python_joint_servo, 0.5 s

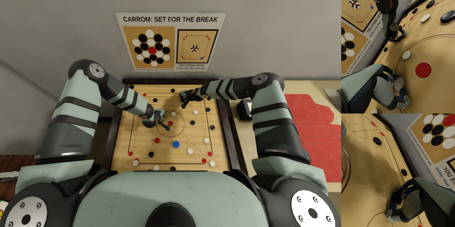R joints 92 18 41 80 13 13 -55, 577 -84 -3, 1 0 -100, 87 49 1, 15, tips 14 20 91, 14 59 91, 5 36 63, -8 33 56. L joints 100 6 33 111 27 44 -12, 442 56 -3, 0 0 -100, -97 25 0, 16, tips 14 -20 90, 14 -59 91, 6 -38 54, -9 -36 48. Torso joints 729. Base. Head 0 62. Camera 118 0 683, 47 0 -88, 0 -100 0
right.servo_j([1.613, 0.311, 0.723, 1.402, 0.222, 0.232, -0.963])
right.gripper.move(0.015)
right.move_thumb(0.014, 0.020, 0.091)
right.move_index(0.014, 0.059, 0.091)
right.move_middle(0.005, 0.036, 0.063)
right.move_ring(-0.008, 0.033, 0.056)
left.servo_j([1.753, 0.099, 0.584, 1.935, 0.468, 0.761, -0.206])
left.gripper.move(0.016)
left.move_thumb(0.014, -0.020, 0.090)
left.move_index(0.014, -0.059, 0.091)
left.move_middle(0.006, -0.038, 0.054)
left.move_ring(-0.009, -0.036, 0.048)
torso.move(0.729)
base.move(0.000, 0.000, 0.000)
head.move(-0.001, 1.082)

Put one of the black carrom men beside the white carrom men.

right.servo_j([1.620, 0.314, 0.722, 1.415, 0.230, 0.234, -0.960])
right.gripper.move(0.000)
right.move_thumb(0.015, 0.023, 0.090)
right.move_index(0.014, 0.055, 0.090)
right.move_middle(0.005, 0.036, 0.058)
right.move_ring(-0.008, 0.033, 0.052)
left.servo_j([1.796, 0.117, 0.581, 1.951, 0.449, 0.726, -0.237])
left.gripper.move(0.021)
left.move_thumb(0.014, -0.016, 0.090)
left.move_index(0.014, -0.061, 0.091)
left.move_middle(0.006, -0.038, 0.056)
left.move_ring(-0.009, -0.035, 0.049)
